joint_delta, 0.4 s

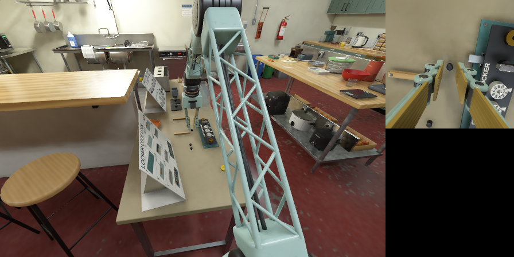R joints 20 46 90 0 45 3, 838 -295 43, 0 0 -100, -39 -92 0, 26. Torso joints 34. Base. Head -31 36. Camera 55 165 680, 69 -41 -59, -51 -86 0

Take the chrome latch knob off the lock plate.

R528479471500550472522 B500500500
